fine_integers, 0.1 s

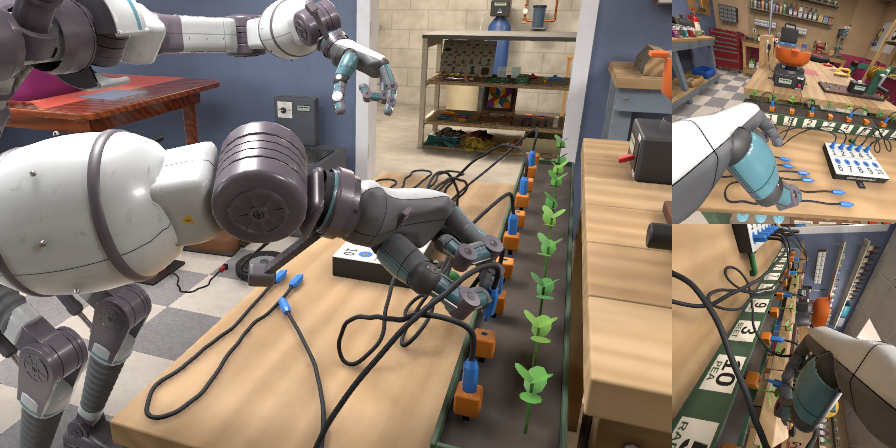R 1041 -330 135, 85 -12 -52, 20 97 12, 0, tips 24 42 134, 27 69 136, 9 56 78. L 692 286 192, 18 -62 -76, -96 -28 0, 50, tips 21 -9 153, 21 -106 154, 8 -54 93. Base. Camera 1084 -856 409, -35 86 -37, 93 37 0
104060,-33004,13505,2858,20957,-2,23,2425,4159,13373,2725,6851,13585,878,5592,7797,69164,28646,19201,20923,-15667,7691,5028,2134,-942,15345,2125,-10600,15437,817,-5421,9288,0,0,0

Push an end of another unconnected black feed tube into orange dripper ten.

103983,-32960,13300,2023,20472,-501,0,2509,4873,13081,2825,6152,13189,876,5594,7786,69176,28642,19196,20925,-15667,7690,4977,2188,-960,15318,2128,-10606,15439,814,-5373,9250,4,-5,-2
